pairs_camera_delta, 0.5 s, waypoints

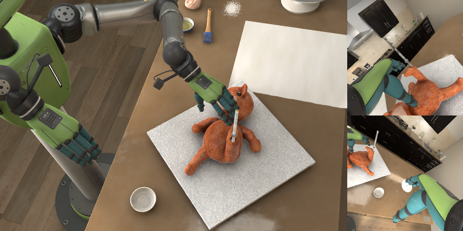R -234 64 883, 8 53 84, 88 37 -31, 96, tips 15 -12 123, 21 106 124, 4 106 125, -13 107 122, -28 104 102. L 126 -2 1122, 33 68 66, -66 -33 67, 96, tips 15 12 123, 21 -106 124, 4 -106 125, -13 -107 122, -28 -104 102. Camera 1183, -8 -53 -84

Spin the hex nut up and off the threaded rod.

R: position x=+0 y=+0 z=+0 | L: position x=-11 y=+31 z=-11
